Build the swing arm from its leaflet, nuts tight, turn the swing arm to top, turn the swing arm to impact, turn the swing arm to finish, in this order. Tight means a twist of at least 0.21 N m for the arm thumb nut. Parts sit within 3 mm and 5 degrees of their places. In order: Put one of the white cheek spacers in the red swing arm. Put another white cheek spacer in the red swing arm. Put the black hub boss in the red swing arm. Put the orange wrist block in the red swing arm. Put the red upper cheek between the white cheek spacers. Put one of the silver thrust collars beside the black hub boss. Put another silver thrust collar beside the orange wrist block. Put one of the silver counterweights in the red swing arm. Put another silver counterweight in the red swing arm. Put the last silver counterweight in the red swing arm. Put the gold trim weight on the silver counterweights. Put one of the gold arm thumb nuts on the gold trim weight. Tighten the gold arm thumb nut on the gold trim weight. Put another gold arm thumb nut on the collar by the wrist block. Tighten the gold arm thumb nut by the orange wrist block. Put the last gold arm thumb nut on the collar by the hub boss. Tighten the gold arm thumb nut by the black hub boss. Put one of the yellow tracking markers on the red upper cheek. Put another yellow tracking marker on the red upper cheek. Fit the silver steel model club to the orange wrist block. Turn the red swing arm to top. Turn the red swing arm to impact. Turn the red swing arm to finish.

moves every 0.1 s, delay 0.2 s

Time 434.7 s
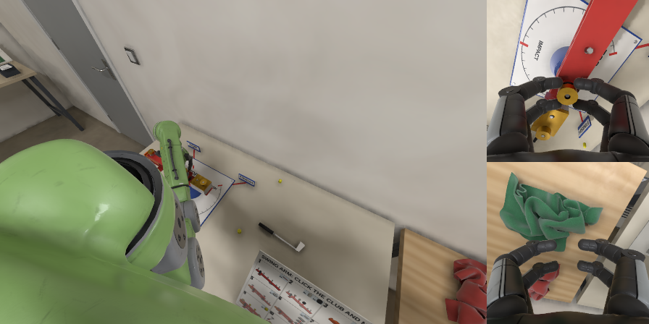C551 R666661197500600500402500521028t518478630i518522630m482522630r482478630e591599213 L434668370499600499502501600014t518515631i518485631m482484630r482515631e457625300

L499499499500447500500
L499499499501446500500
L499500499501446500500
L499500500500446500500
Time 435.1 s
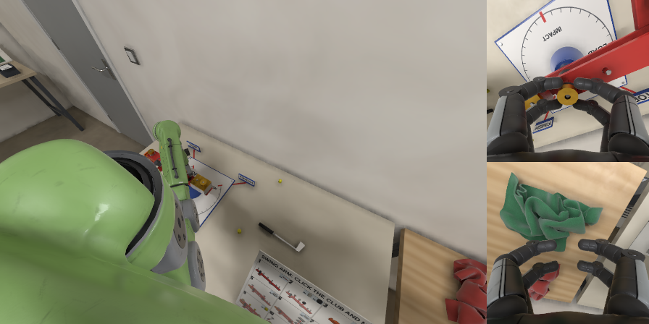C551 R666661197500600500402500521028t518478630i518522630m482522630r482478630e591599213 L434668370500600499442500582014t518515631i518485631m482485630r482515631e457623299

L499500500500446500500
L499499500500446500500
L499499499500446500500
L499499499500445500500e501495499
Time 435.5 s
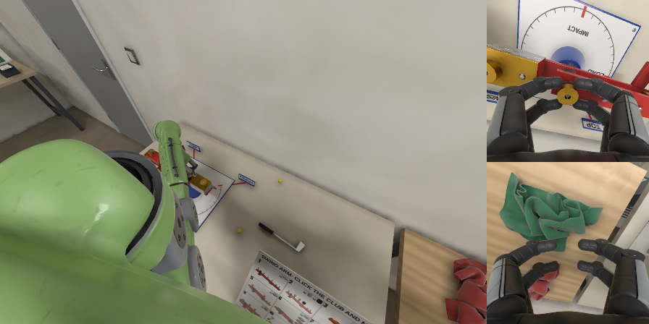C551 R666661197500600500402500521028t518478630i518522630m482522630r482478630e591599213 L434668371500600500402500518014t518515631i518485631m482485630r482515631e457619299

L499500499500446500500
L500500499501446500500
L499500499501446500500
L499500499500446500500
